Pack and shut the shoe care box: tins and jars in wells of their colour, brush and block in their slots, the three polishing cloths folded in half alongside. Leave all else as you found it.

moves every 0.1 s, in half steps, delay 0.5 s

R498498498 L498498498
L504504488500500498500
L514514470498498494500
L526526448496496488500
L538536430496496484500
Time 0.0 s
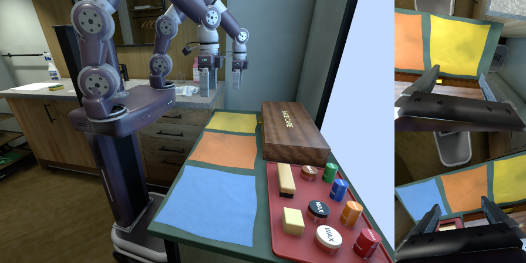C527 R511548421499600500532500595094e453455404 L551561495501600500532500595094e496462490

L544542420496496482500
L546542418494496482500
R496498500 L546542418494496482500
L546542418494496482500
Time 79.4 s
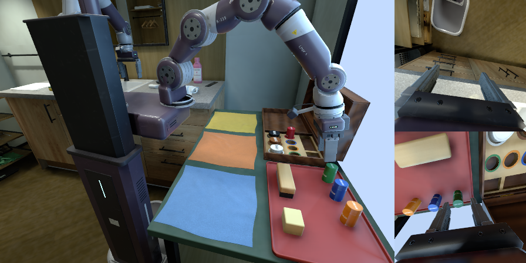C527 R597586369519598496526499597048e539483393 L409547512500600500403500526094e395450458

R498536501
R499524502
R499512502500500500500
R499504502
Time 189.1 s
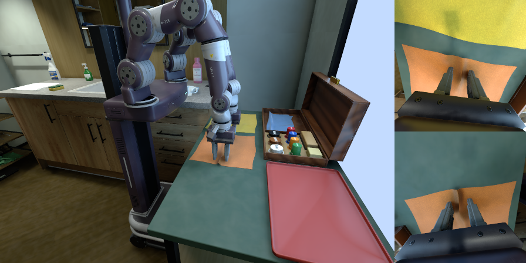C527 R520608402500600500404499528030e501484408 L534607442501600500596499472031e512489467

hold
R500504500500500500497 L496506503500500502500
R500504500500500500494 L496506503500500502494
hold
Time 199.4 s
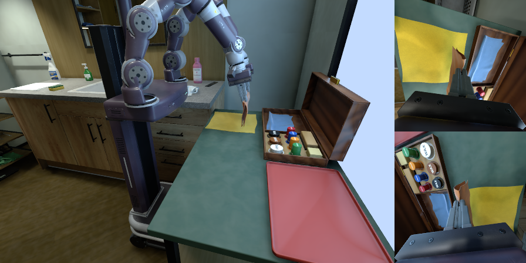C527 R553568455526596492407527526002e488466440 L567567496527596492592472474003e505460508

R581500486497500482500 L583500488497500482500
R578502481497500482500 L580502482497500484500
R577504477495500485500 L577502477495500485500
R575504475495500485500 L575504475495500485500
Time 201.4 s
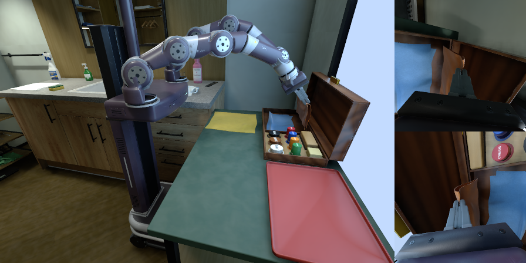C527 R620572451559579484424561521002e520507444 L633571493559579484576439479003e538491509

R495498495
L497496496
hold
L498498498
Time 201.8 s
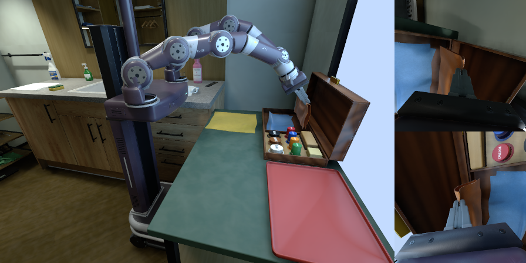C527 R620572451559579484424561521002e520507444 L633571492559579484576438479003e538491508

hold
hold
hold
hold
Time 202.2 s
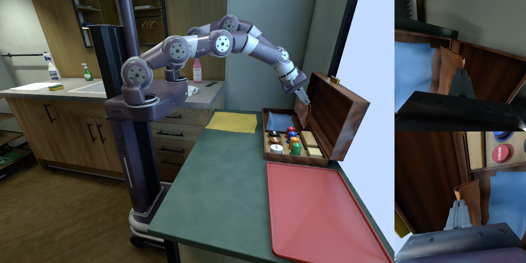C527 R620572450559579484424561521002e520507443 L633570492559579483576438479003e538491508

hold
hold
hold
hold
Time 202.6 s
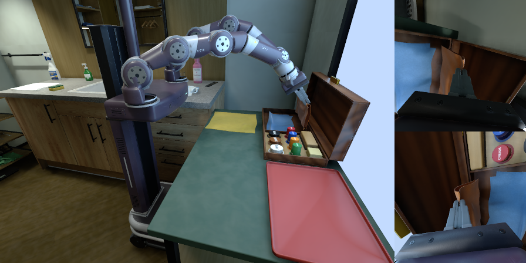C527 R620572450559579484424561521002e520507443 L633571492559579484576438479003e538491508

hold
hold
hold
hold
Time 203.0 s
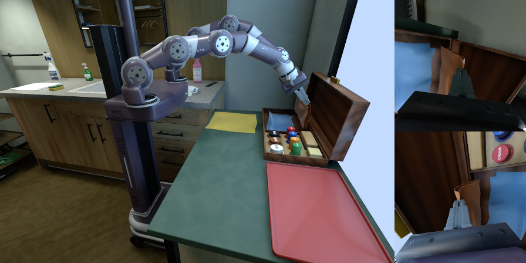C527 R620572450559579484424561521002e520507443 L633571492559579484576438479003e538491508

R494504499 L494502501
R490510500 L490510502
R488516500 L488516502
R486520501500500502500 L484520503500500502500
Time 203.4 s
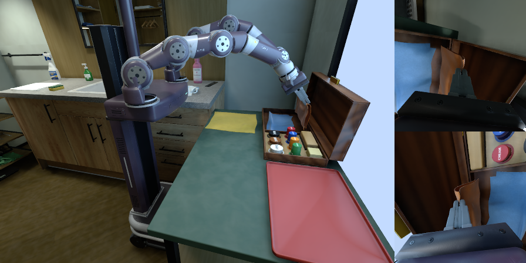C527 R620572450559579484424561521002e520507443 L633571492559579484576438479003e538491508

R482522501 L482520503
R480522502500500502500 L480522504502500502500
R478520502 L480520504
R476522503500500502500 L478520504500500502500
R476522505 L475522507
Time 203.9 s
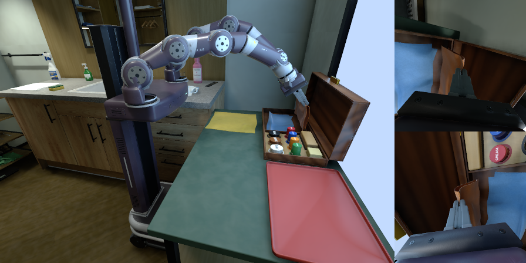C527 R619574451559579484424561521002e520507444 L632573492559579484576438479003e538491508

R476520505 L475520507
R476520505500500502500 L475520507500500502500
R474520503 L474520505
R474520503 L476520505
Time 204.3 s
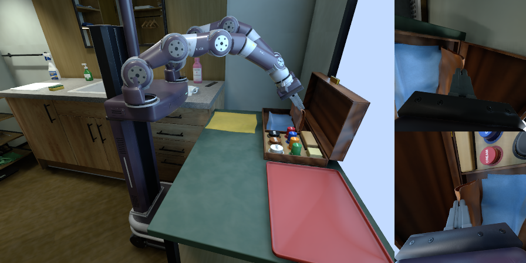C527 R615579452558580484423560521002e519506444 L629578493558580484577440478003e538492508

R474520505500500502500 L477520507502500502500
R474520505 L475520507
R476518505 L474520505
R476520505500502502500 L474518505
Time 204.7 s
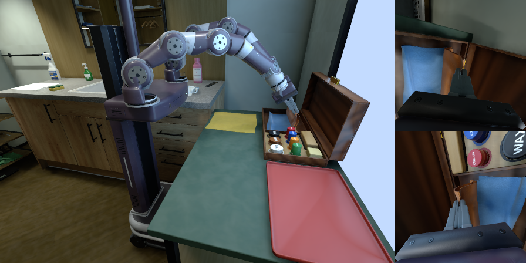C527 R611584453557581484422559521002e518506445 L624583495557581484578441478003e536493509

R474520505 L475518507500498502500
R474518505500500502500 L473520507501500504500
R474518505501500504500 L473520505501500504500
R473520505501500504500 L473518505
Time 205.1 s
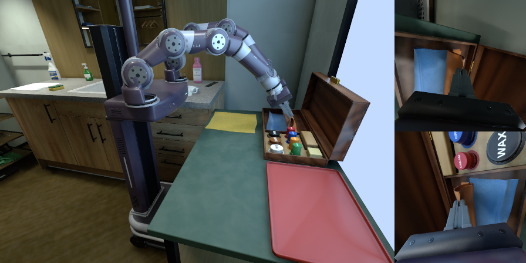C527 R606589454556581485421558521002e516505446 L619588496556581485578442478003e535495510

R473518505 L474516505500500502500
R474516503502500502500 L474516505503500504500
R476516503503500504500 L476516505503500504500
R478514504501500504500 L478516504
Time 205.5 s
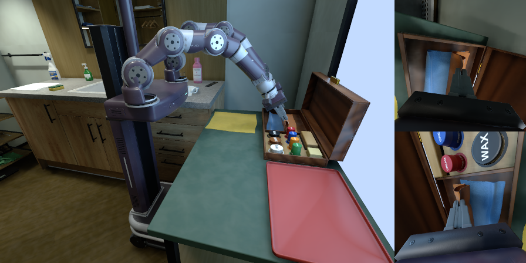C527 R601593456555582484421557522002e515506447 L614592497555582485579443478003e532497510

R480514504 L480512504500500502500
R482512503500500502500 L480510504
R484508503 L484508503500500502500
R486506501 L486508503
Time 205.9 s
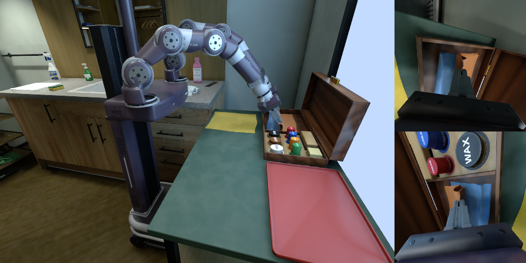C527 R596598457553583485420555522002e514506448 L609596499553583486580445478003e529499511

R490504500 L490506502
hold
hold
hold
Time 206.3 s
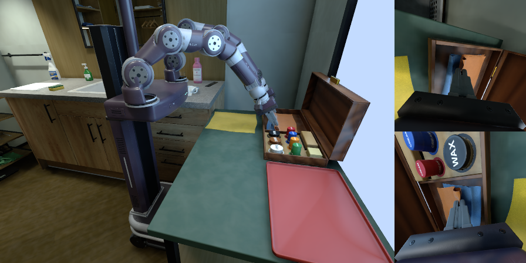C527 R592601458551585485419553523002e513506449 L605600500552584486581446477003e527501511

R498500498500500500518 L498498498500500500518
hold
R498498498
hold
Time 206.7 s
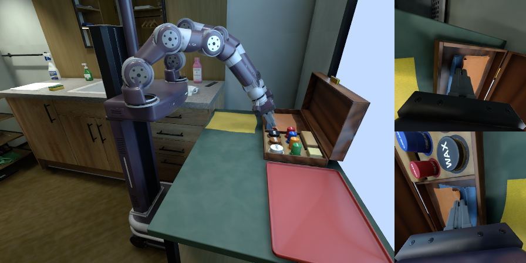C527 R590602459551585486418553523002e512507449 L604601500551585486582447477003e526502512

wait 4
R496494499 L496494499
R494488499 L494488499
R492484500 L490484502
R488480500500500500503 L488480502500500500503
R484472501500500502500 L486470501
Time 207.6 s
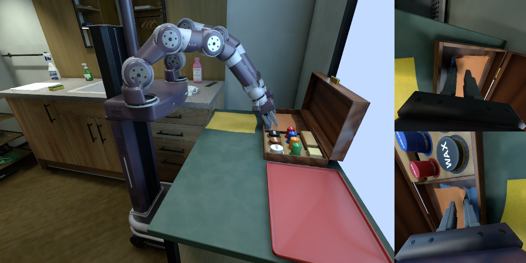C527 R590603458551585486418553523020e512507449 L604601500551585486582447477020e527502512

R482462501501500504505 L482462500501500504507
R473452499502500508500 L473452499504500509500
R463446499505500513506 L465446501505500513506
R450450504506500519500 L450452504505500517500
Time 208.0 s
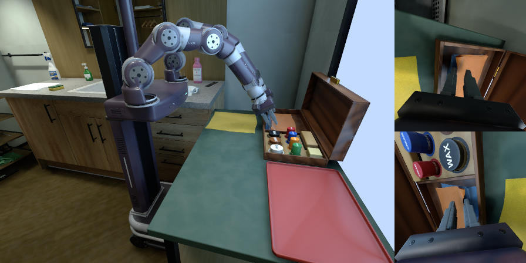C527 R589600459551585486418553523022e511505449 L603599501551585486582447477021e526500512

R433464511507502523504 L432464509507500523504
R416484520507502525500 L418484518507502525500
R409502524507502527504 L409504524507502527504
R407514524507502527500 L409516524507502527500
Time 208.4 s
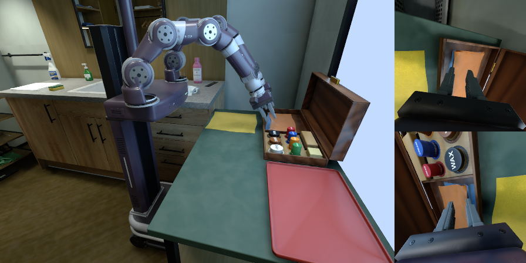C527 R585592459548587486416549523034e509497448 L599590501548587487584451477035e524490512

R413520523507500527503 L414520521507502527500
R418526520507500525500 L420524518509502525500
R424528517509500523500 L426526517509500523505
R427530514509500523500 L430528516507500523500
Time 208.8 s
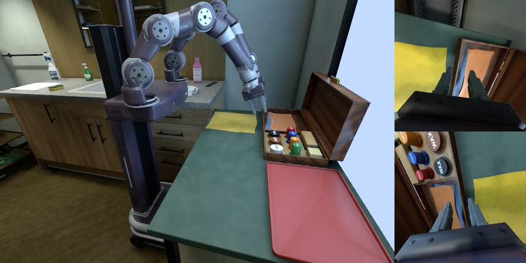C527 R570586462533594490410534526042e504486448 L584585504534594491590465474043e524476512

R435532513506500521503 L435530513506500519500
R449536512505500517500 L449534510505500515500
R465538507504500511500 L463536507504500511500
R480536502503500507500 L480534504502500508500
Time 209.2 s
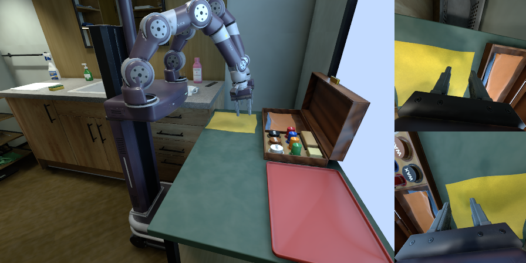C527 R553591467516599495405517528045e501482450 L567590508516599496594483471048e522473513

R490534500 L490532500501500504500
R494526501500500502500 L494526499
R496518501 L496518499
hold
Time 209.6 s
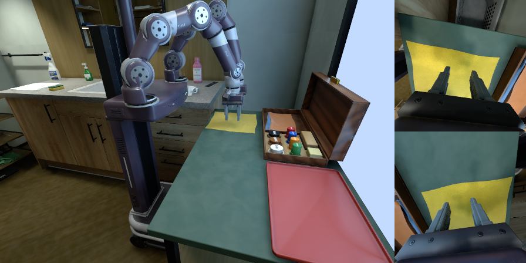C527 R541598470503600499404503528048e501484451 L555597511503600499596497471048e524475513

hold
R498498498
hold
R498500498
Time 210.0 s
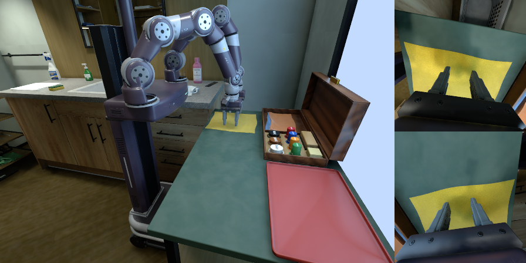C527 R539605470500600500404500528048e503489453 L553603511500600500596500471048e528481512

R498502498 L498502500
R498506498 L498508500500500502500
R498510500 L496512503
R496514501 L496512503
R496512501 L496510501
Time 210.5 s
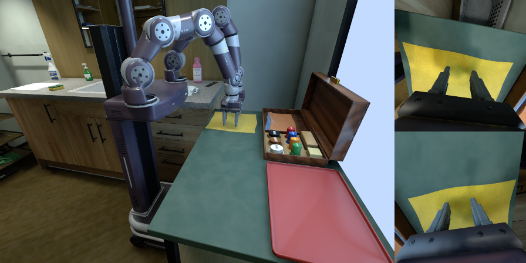C527 R539605470500600500404500528048e504490453 L553604511501600500596499471048e528481512

R498510498 L496508501
R498506498 L498506498
R498508498 L498506498
hold
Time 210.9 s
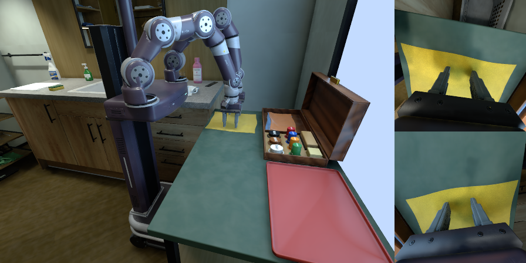C527 R539607470500600500404500528048e504491453 L553606512500600500596500471048e530483513

hold
R498506498500502500496 L498504500500500502497
R498506498500502500490 L498504500500500502492
hold
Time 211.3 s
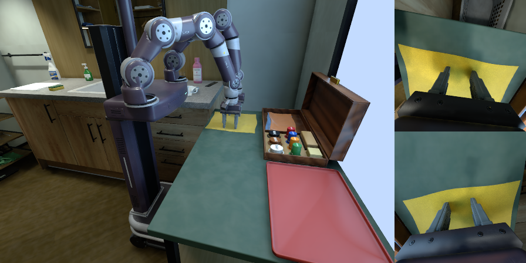C527 R539608470500600500404500528048e505492454 L553608512500600500596500471048e530484513

L496504499500500502497
hold
R500506498500500500495 L496504499500500502497
hold
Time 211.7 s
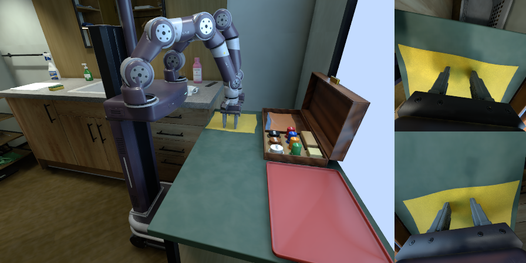C527 R539608470499600500404499529039e505493453 L553608512501600500596499471040e530484513

R498506498500500498494 L494504499500500502494
hold
R498506498500500500494 L494504499500500502495
hold
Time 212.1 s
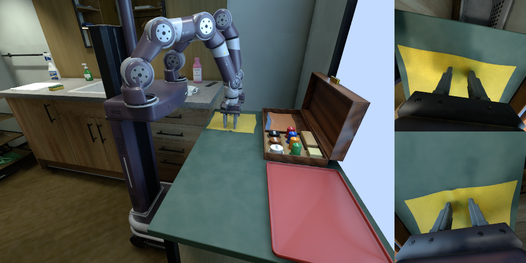C527 R539608470499600500404500529035e505493453 L553608512501600500596499471035e531484513

R500506498502500500494 L494504501500500502494
hold
R500506498500500498496 L496504499500500502496
hold
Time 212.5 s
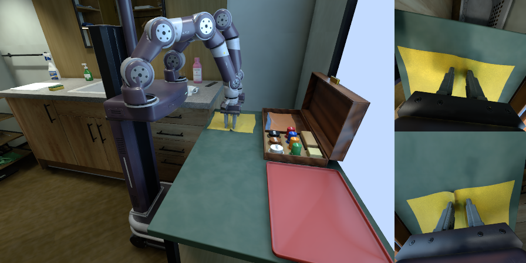C527 R539608470500600500404500529025e505492454 L553608512501600500596499471025e530484513

R498506498500500500495 L494504501500500502496
hold
R498506498500500500493 L494504499500500502493
R498506498500500500493 L494504501500500502493
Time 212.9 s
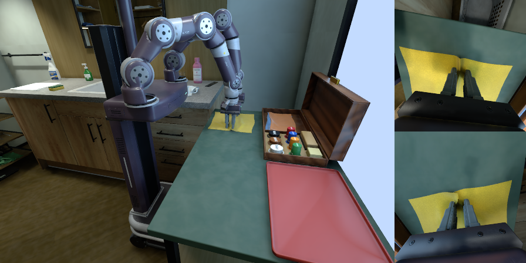C527 R539608470500600501404499529017e505493453 L553608512501600500596499471017e530484513

hold
hold
hold
hold
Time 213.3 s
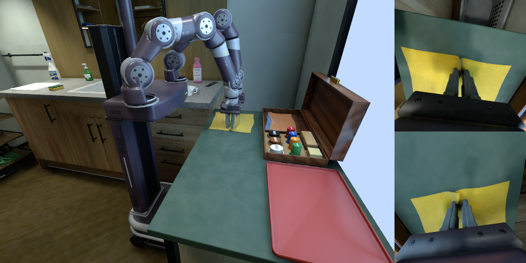C527 R539608470500600500404500529005e505493453 L553608512500600500596500471005e531485513

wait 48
R497500496 L496500501
R497494496 L496494501
R498486498 L498486498
R498480498500500498495 L498478498502500500495
R498476498 L498474498
R498476498 L498474498
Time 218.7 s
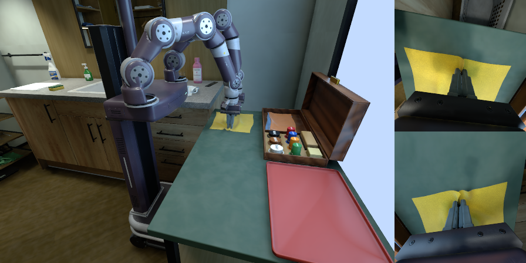C527 R539608470500600500404500528005e505493453 L553608512500600500596500471004e531485513

R498472498 L498470500500500498500
R500464498500500498500 L500464500
R500456498499500494500 L500458498499500496500
R498454498497500494500 L500454498499500494500
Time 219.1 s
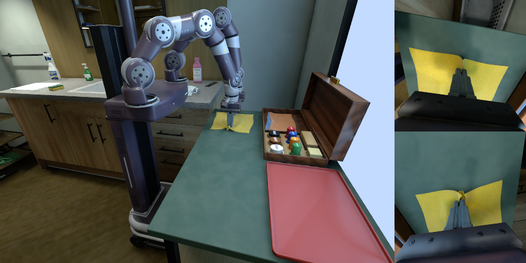C527 R539606470500600500404500528003e504490453 L553605512500600501596500471003e529482513

R500452498497500494500 L502452498498500492500
R500452498497500494500 L502452500497500494500
R500452498497500493500 L502452500497500494500
R500454498497500493500 L502454498499500494500
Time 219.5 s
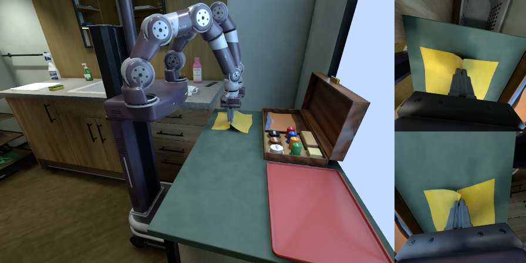C527 R539599470501600500404501529003e502486452 L553598512501600500596499472003e525477513

R504450497498500492500 L504450497498500492500
R509446496498500492500 L510448498498500492500
R519446494496500491500 L520448496498500490500
R531448494496500489500 L529448494498498488500
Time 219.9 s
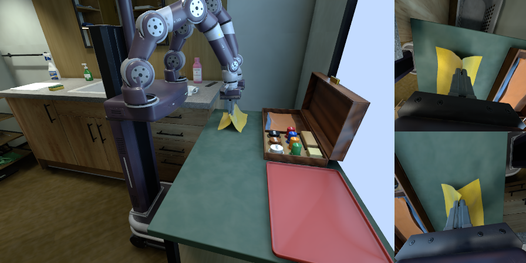C527 R540589470506600498404506528003e497479450 L554588512506600498596494472003e518470514

R543450490496500489500 L541448492496498489500
R553452488495500487500 L551452490495500487500
R564462483495500485500 L565464487495500485500
R572474482495500483500 L572476484497498484500
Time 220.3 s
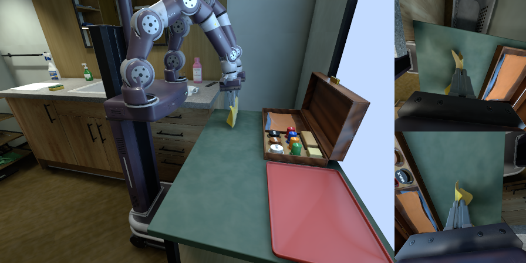C527 R541578470512599497405513528003e491472448 L555577511512599497595488472003e510463514

R580484480495498483500 L580484482497498482500
R583490478495498483500 L584490480497498482500
R581496476495500483500 L582496480495500483500
R579498476495500483500 L580498480495500483500
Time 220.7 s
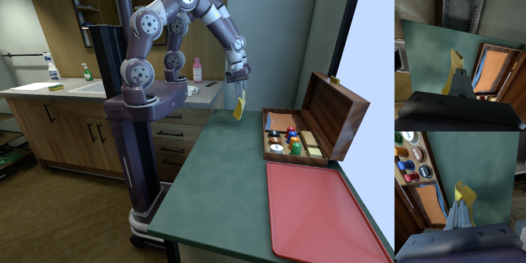C527 R552568468521598494406522527002e490469446 L565567510521598494594478473003e506460515

R577500477495500485500 L578500481497500484500
R575500477497500484500 L575500479497498484500
R573502476497500484500 L573504480497498484500
R571504476495500485500 L573504480497500482500
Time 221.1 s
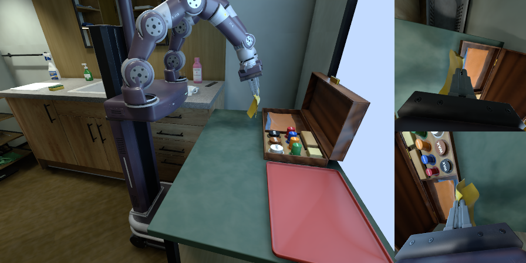C527 R569565464531595491409533526002e495473446 L583564506531595492591468475003e512463514

R571506476495500485500 L571506480497500484500
R569506478495500485500 L570506480497500484500
R565506479495500485500 L566506481497500484500
R557508481497500486500 L560506484497500486500
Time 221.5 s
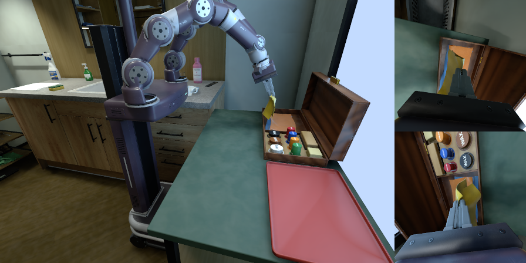C527 R586565460541591489413542525002e503480445 L599564502540591489588458476003e520469512

R551508482498500488500 L552508486498498488500
R546508483498500490500 L546508487498498490500
R544508483496500491500 L545508489498500490500
R540508484496500491500 L541508490498500490500
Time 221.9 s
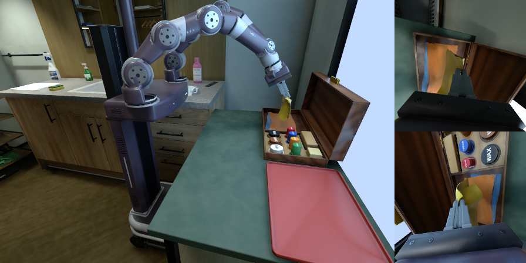C527 R601567455549586486417551523002e510488445 L615566497549586486583449477003e528477511

R532508488498502492500 L533508492498500492500
R520504490499500494500 L523504493501500494500
R509502492 L510502498
hold
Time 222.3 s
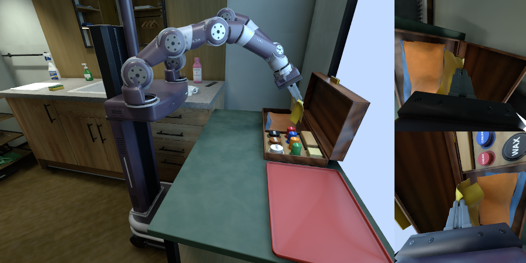C527 R613569452555582485421557522002e516497444 L626568494555582485579443478003e534484509

L496500501500498498500
hold
L498500502
hold
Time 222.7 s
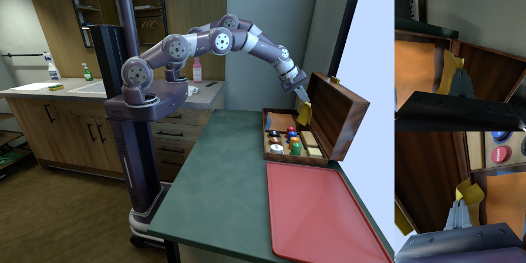C527 R619570450559579484424561521002e520505443 L633569492558580484577440478003e538490508

hold
hold
hold
hold
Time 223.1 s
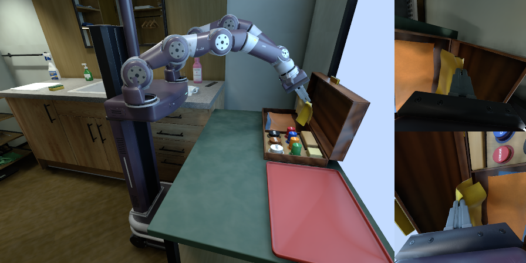C527 R620570450559579484424561521002e520506443 L633569492559579484576439479003e538490508

hold
hold
hold
hold
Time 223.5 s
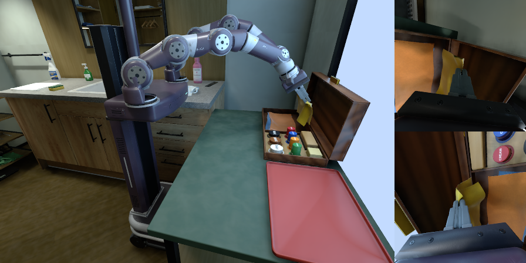C527 R620570450559579484424561521002e520506443 L633569492559579484576439479003e538491508

hold
hold
hold
hold
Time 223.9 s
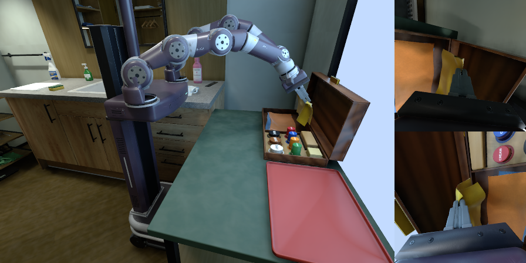C527 R620570450559579484424561521002e520506443 L633569492559579484576439479003e538491508

R493506497 L494504501
R491512498 L493512503
R489518498 L491518504502500502500
R488522500500502502500 L489522504
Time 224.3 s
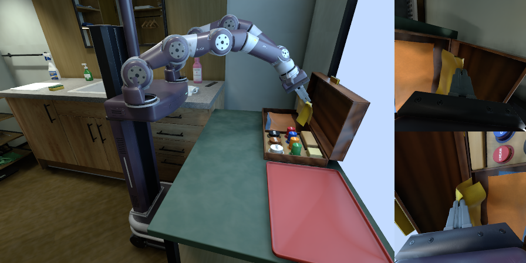C527 R620570450559579484424561521002e520506443 L633569492559579484576439479003e538491508

R484526501 L487524505502500502500
R480524502500500502500 L483524507
R476522503500500502500 L477522509500498502500
R472522503501500504500 L473520507500498502500
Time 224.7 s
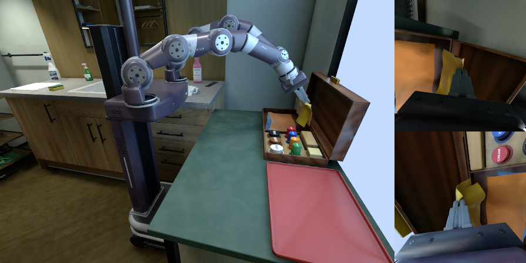C527 R619572450559579484424561521002e520506443 L633571492559579484576439479003e538491508

R472520503 L473520507502500502500
R474520503 L473520509502500502500
R474522503498500502500 L475520509
R474522503 L473522509
